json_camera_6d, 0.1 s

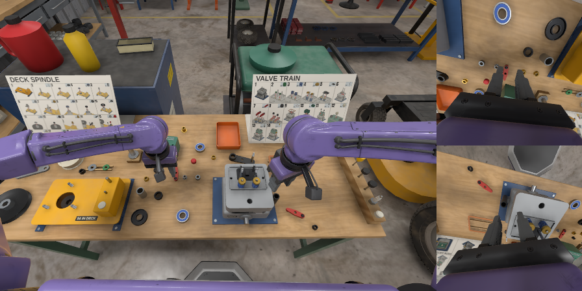R 176 108 548, 0 60 80, -92 31 -24, 35. L -174 93 658, 0 60 80, -100 5 -4, 28. Base. Camera 715, 0 -60 -80
{"right": {"position": [0.176, 0.108, 0.548], "rotation": [0.393, 0.740, -0.547, -0.920, 0.313, -0.237], "gripper": 0.035}, "left": {"position": [-0.174, 0.093, 0.658], "rotation": [0.060, 0.800, -0.597, -0.998, 0.047, -0.037], "gripper": 0.028}, "base": [0.000, 0.000, 0.000]}

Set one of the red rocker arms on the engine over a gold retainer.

{"right": {"position": [0.208, 0.128, 0.564], "rotation": [0.589, 0.647, -0.483, -0.808, 0.475, -0.348], "gripper": 0.034}, "left": {"position": [-0.174, 0.093, 0.658], "rotation": [0.060, 0.800, -0.597, -0.998, 0.047, -0.037], "gripper": 0.028}, "base": [0.000, 0.000, 0.000]}
